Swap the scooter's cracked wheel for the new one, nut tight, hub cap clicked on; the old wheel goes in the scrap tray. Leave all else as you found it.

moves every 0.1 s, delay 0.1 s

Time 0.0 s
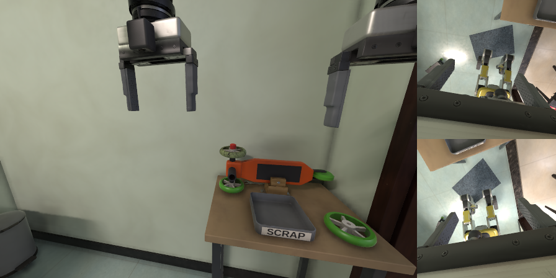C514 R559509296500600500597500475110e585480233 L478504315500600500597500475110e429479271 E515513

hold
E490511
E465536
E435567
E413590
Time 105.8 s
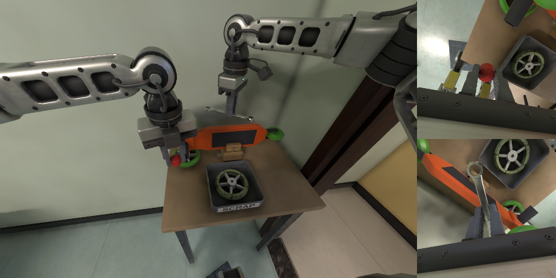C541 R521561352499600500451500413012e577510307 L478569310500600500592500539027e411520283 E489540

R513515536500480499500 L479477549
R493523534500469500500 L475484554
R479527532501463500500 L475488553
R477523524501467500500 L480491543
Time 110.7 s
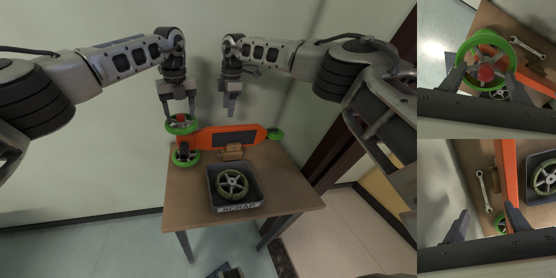C541 R521568371500600500514500401070e561518313 L476566352500600500592500539070e438521291 E489540

R529468460 L500481499
R522476466 L498470495
R515484477 L495463490
R508493489 L492464481
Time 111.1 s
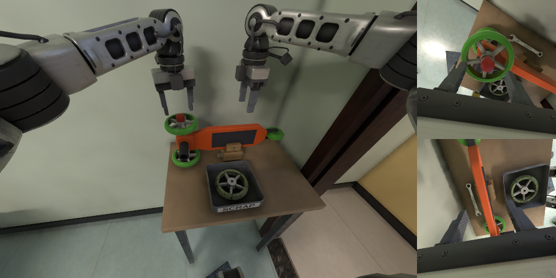C541 R532556356500600501514501401070e582511305 L475557351500600500592500539070e438518291 E489540

R502498496 L490469474
L490477477
L493485484e485488493
L497493492e493492496
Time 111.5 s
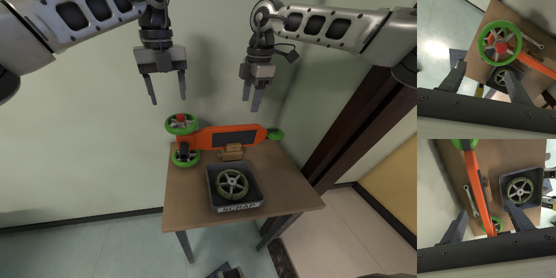C541 R534555354500600500514500401070e585510304 L472545341500600501592500539070e429511287 E489540

Le498496498
hold
hold
hold
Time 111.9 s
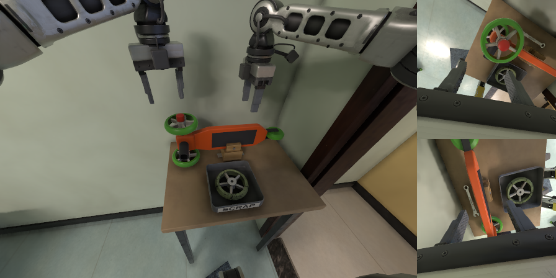C541 R534555354500600500514500401070e585510304 L471544340500600500592500539070e427509286 E489540

hold
hold
hold
hold
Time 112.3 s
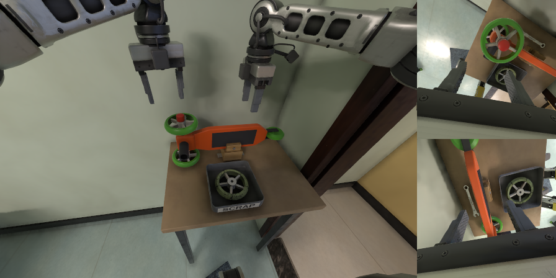C541 R534555354500600500514500401070e585510304 L471544340500600500592500539070e427509286 E489540

hold
hold
hold
hold
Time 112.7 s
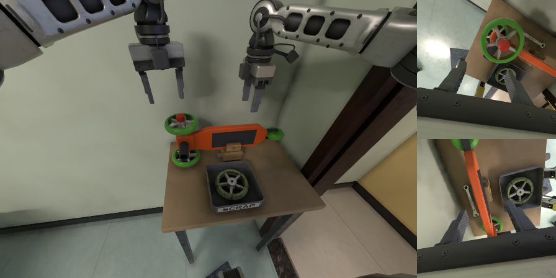C541 R534555354500600500514500401070e585510304 L471544340500600500592500539070e427509286 E489540

done
